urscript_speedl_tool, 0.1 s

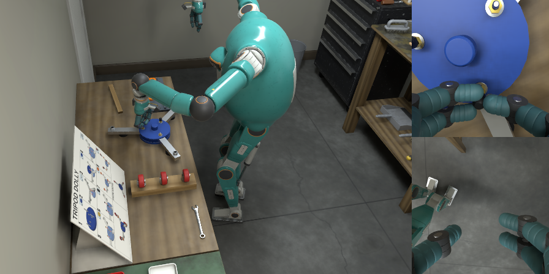R -2 977 2021, 0 100 0, -35 0 94, 40, tips 0 -29 145, 12 28 146, -12 28 146. L -220 1130 1357, -2 100 7, -35 6 -93, 2, tips 0 11 129, 12 -5 129, -12 -11 131. Base. Camera 1187, 3 66 75, 100 -5 0

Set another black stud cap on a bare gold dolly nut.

speedl(in_tool([0.000, 0.000, 0.000, 0.00, 0.00, 0.00]), a=5) # right
rq_move(175) # right
set_thumb([0.000, 0.000, 0.000]) # right
set_index([0.000, 0.000, 0.000]) # right
set_middle([0.000, 0.000, 0.000]) # right
speedl(in_tool([0.001, 0.003, 0.028, 0.00, 0.00, 0.00]), a=5) # left
rq_move(255) # left
set_thumb([0.000, 0.000, 0.000]) # left
set_index([0.000, 0.000, 0.000]) # left
set_middle([0.000, 0.000, 0.000]) # left
set_base([0.000, 0.000, 0.00])
